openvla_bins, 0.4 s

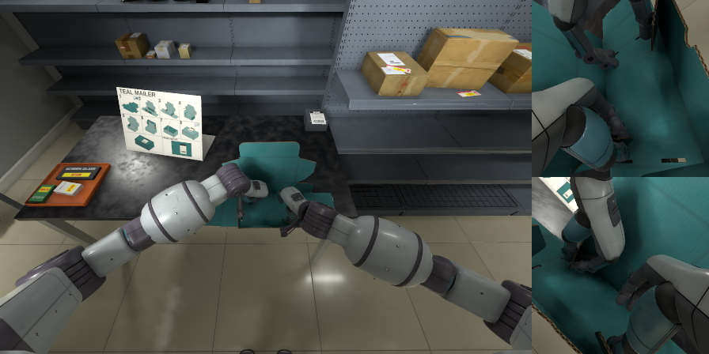R 80 124 793, -5 46 88, -28 -86 43, 52, tips 20 22 153, 30 94 155, 6 94 155. L -67 95 843, -34 41 85, -87 22 -45, 0, tips 20 -45 153, 30 -65 153, 6 -63 153. Base. Head 0 52. Camera 1474, 0 -62 -78

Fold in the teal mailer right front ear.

144 111 129 135 119 120 110 129 128 128 128 128 128 128 128 128 128 128 128 128 128 128 0 128 128 128 128 128 128 128 128 128 128 128 128 128 128
